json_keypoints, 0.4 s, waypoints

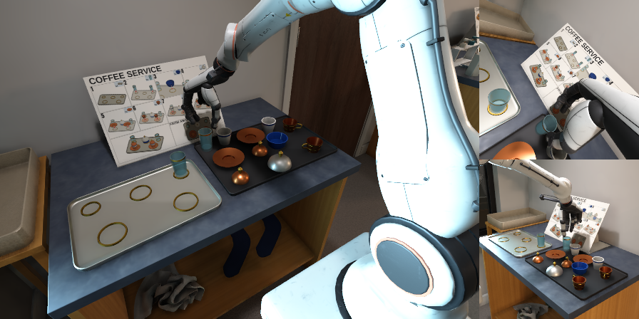R 738 49 922, 0 0 -100, 87 49 0, 60, tips 21 26 177, 34 107 178, 9 107 178, -14 57 94, -30 55 84. Base. Camera 20 311 1348, 69 -38 -62, -50 -87 -2
{"arm": {"points": [738.2, 49.2, 1041.6, 703.8, 29.2, 921.6, 773.2, 68.5, 921.7], "thumb": [21.2, 25.7, 176.9], "index": [34.1, 106.6, 178.4], "middle": [9.3, 106.8, 178.4], "ring": [-13.9, 57.3, 93.8], "little": [-30.1, 55.3, 84.3]}, "base": [0.0, 0.0, 0.000]}

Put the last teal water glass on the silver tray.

{"arm": {"points": [737.8, 49.7, 1002.4, 703.4, 29.8, 882.4, 772.7, 69.0, 882.4], "thumb": [21.4, 25.4, 177.0], "middle": [9.3, 106.9, 178.3], "ring": [-14.0, 57.6, 93.8], "little": [-29.8, 55.2, 84.4]}, "base": [-0.2, 0.2, 0.000]}
